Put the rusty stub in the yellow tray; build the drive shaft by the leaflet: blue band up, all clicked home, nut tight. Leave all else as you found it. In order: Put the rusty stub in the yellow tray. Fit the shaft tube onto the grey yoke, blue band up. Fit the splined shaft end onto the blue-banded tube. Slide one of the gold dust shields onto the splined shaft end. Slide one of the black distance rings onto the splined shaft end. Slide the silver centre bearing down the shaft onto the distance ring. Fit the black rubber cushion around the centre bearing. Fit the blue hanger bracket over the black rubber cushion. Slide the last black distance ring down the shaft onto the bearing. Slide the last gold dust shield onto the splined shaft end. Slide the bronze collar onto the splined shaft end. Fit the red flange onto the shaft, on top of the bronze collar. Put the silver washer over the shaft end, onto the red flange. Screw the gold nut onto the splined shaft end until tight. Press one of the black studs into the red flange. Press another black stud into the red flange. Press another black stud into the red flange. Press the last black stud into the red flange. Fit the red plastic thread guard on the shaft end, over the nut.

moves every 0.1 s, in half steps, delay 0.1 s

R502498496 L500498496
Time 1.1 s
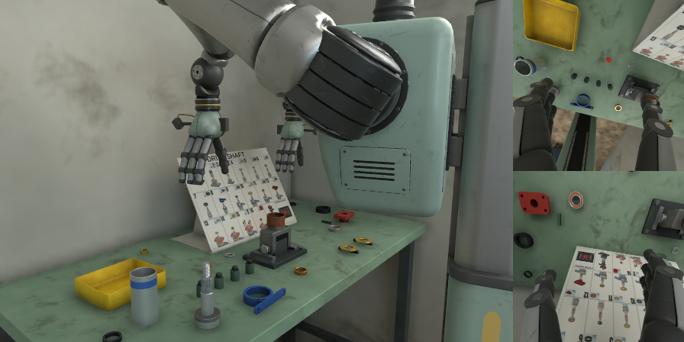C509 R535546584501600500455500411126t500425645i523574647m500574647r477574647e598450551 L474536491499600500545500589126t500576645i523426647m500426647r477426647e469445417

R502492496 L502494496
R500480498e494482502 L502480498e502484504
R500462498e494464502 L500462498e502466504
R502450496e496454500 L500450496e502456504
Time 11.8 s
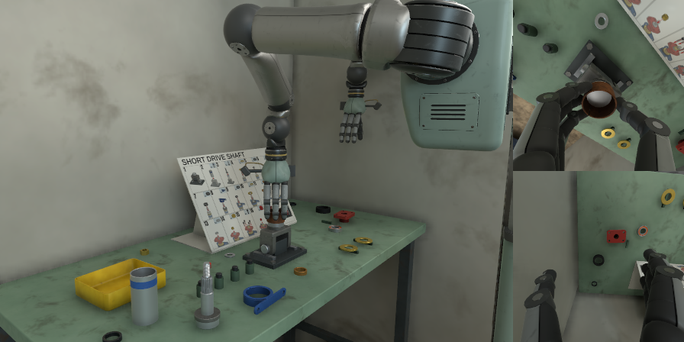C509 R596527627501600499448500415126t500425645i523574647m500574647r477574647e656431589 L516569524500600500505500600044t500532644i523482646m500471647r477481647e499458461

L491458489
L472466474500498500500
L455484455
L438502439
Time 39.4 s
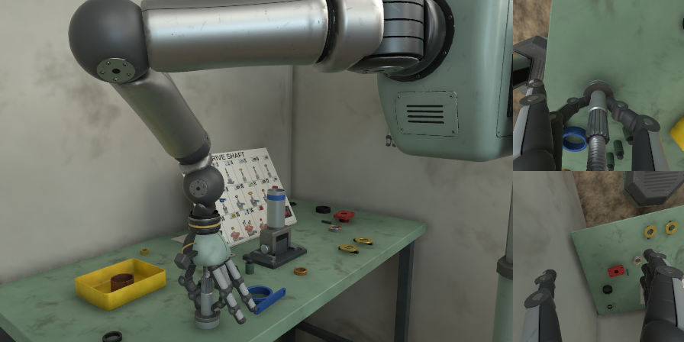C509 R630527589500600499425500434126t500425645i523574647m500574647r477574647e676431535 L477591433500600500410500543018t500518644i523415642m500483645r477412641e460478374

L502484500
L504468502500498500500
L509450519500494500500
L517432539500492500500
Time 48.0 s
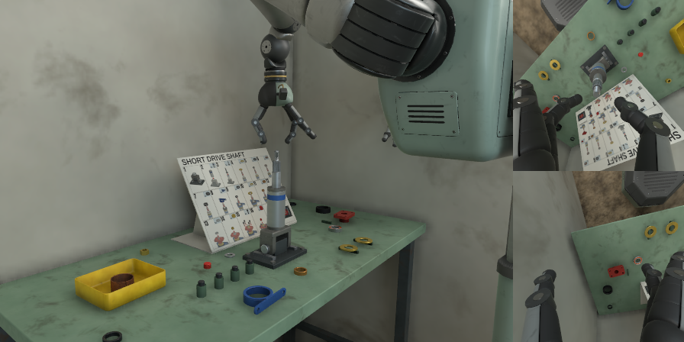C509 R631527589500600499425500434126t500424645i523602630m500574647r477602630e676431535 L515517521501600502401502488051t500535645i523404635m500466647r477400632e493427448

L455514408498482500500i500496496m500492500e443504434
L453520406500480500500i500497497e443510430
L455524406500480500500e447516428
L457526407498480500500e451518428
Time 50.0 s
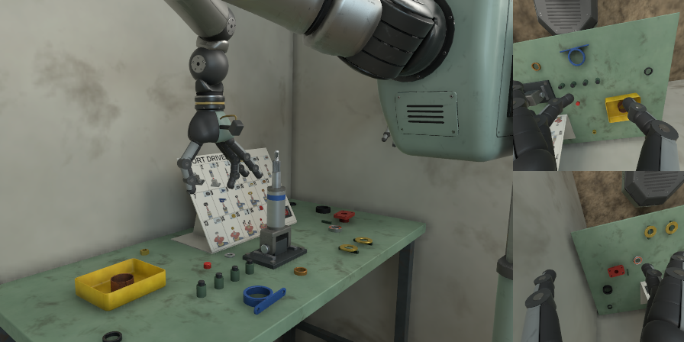C509 R630527589500600499425500434126t500424645i523602630m500574647r477602630e676431535 L479536452500600500420500440074t500547645i523398629m500455647r477400632e463442383

L500500496
L500502496
hold
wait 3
R504500496
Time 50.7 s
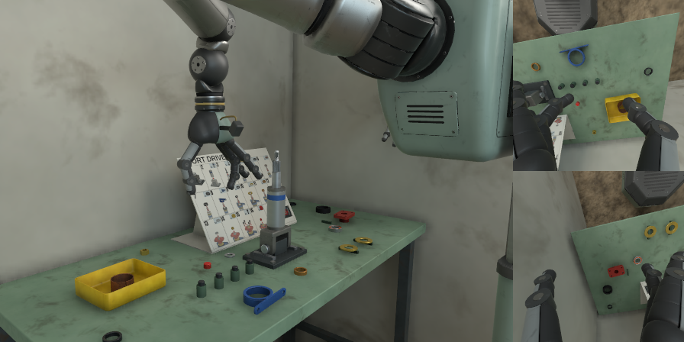C509 R630527589500600499425500434126t500424645i523602630m500574647r477602630e676431535 L479536452500600500420500440074t500547645i523398629m500455647r477400632e463442383

R508502495500502502500
R512504495500504502500
R515506493500504502500
R519510491498506504500
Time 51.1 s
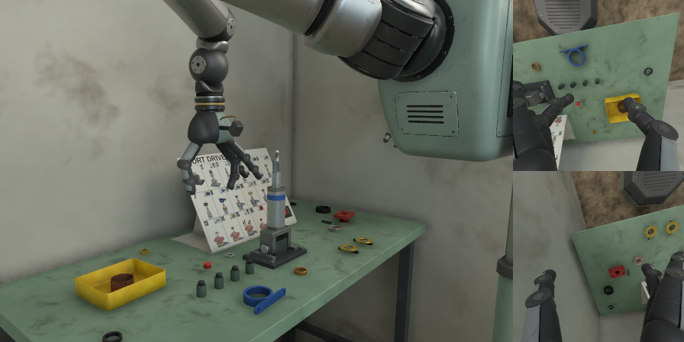C509 R632528588499600499424499436126t500424645i523602630m500574647r477602630e679433534 L479536452500600500420500440074t500547645i523398629m500455647r477400632e463442383

R521514489498508504500e519512493
R521518487498508506500e521514491
R521522484498508506500
R519528481497508508500
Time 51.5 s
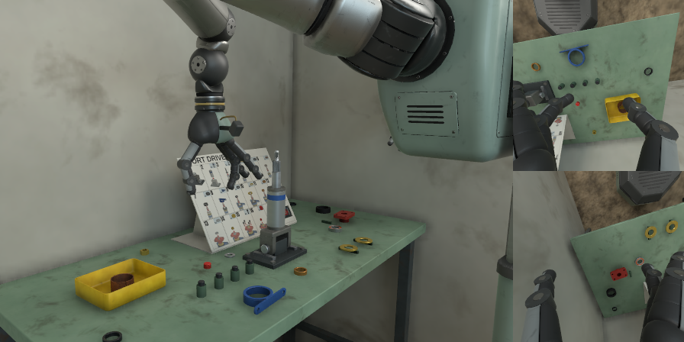C509 R636532586495600497420495440126t500424645i523602630m500574647r477602630e683435533 L479536452500600500420500440074t500547645i523398629m500455647r477400632e463442383

R516534477495508508500
R512538473493506508500
R504540470493506510500
R494546468493506512500e526550496
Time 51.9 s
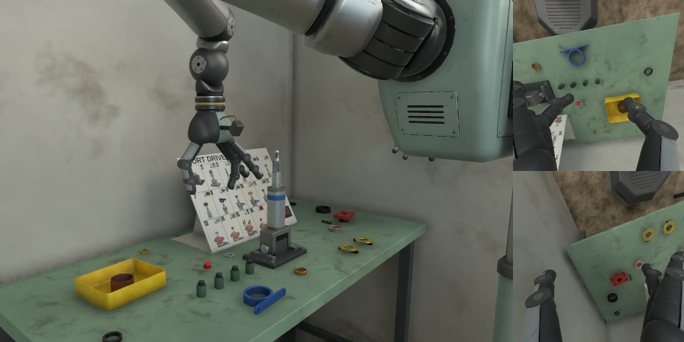C509 R639541581488599493418486445126t500424645i523602630m500574647r477602630e691444530 L479536452500600500420500440074t500547645i523398629m500455647r477400632e463443383

R485550463491504511500e524560500
R475552458491502511500e520564501
R465554455491500511500e512564505
R451552452491496513500e505568508
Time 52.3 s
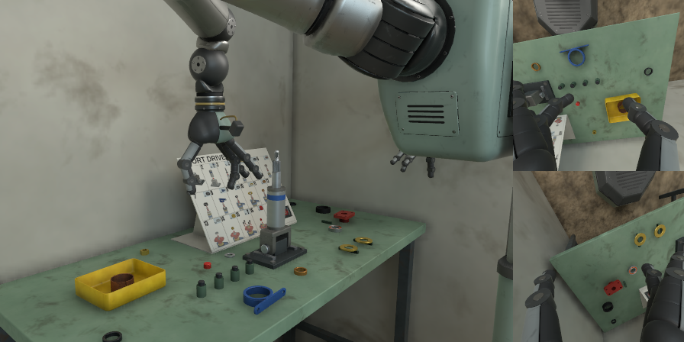C509 R634551573480597488418477448126t500424645i523602630m500574647r477602630e695454530 L479536452500600500420500440074t500547645i523398629m500455647r477400632e463442383

R442550450489494513500e497570514
R430546449489492513500e489568519
R422542444491490513500
R414536442493486512500e476566524
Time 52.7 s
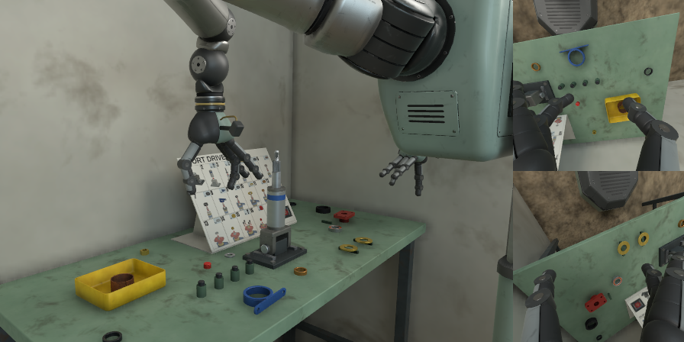C509 R618563561471593478425463446126t500424645i523602630m500574647r477602630e694471533 L479536452500600500420500440074t500547645i523398629m500455647r477400632e463442383

R410528439493482512500e466560530
R404520441495480512500e458550531
R406514441497478508500e449542534
R412510439500476506500e443536536
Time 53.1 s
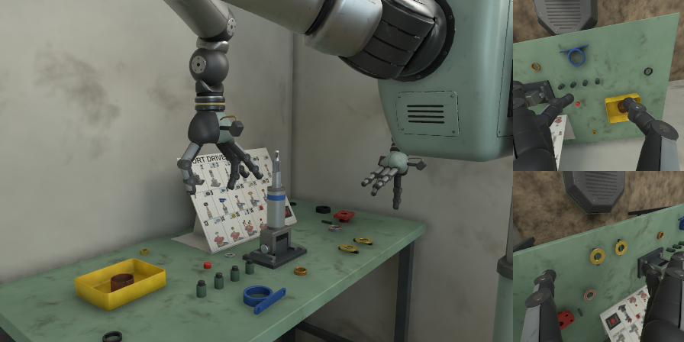C509 R600568550467590471435456438126t500424645i523602630m500574647r477602630e688480538 L479536452500600500420500440074t500547645i523397629m500455647r477400632e463442383

R416504442500476506500e439526536
R424498444502476504500e433516537
R430494447506474502500e431502537
R438494449508472501500e429496535
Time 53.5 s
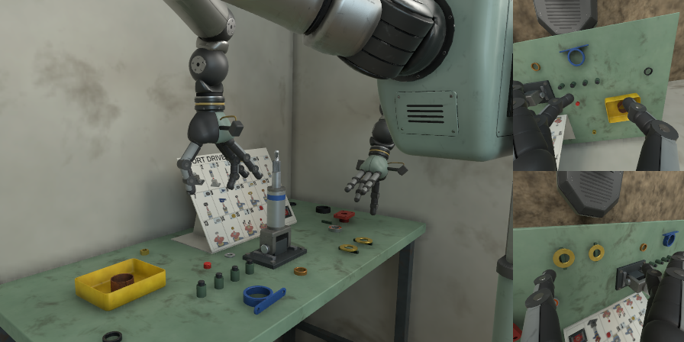C509 R582569538471589465449455427126t500424645i523602630m500574647r477602630e675486546 L479536452500600500420500440074t500547645i523398629m500455647r477400632e463442383

R447492456510474501500e432488531
R457492463512474499500e432478529
R466490467512474497500e430468527
R474490474514476495500e436466521
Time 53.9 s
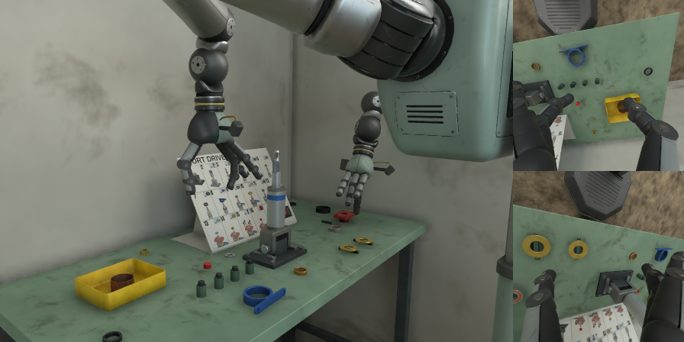C509 R572568529478592467465462415126t500424645i523602630m500574647r477602630e661483553 L479536452500600500420500440074t500547645i523398629m500455647r477400632e463442383

R481490483516478495500e439464518
R489492489517480493500e441458514
R494490498517482493500e447456510
R498490502519484493500e453456509
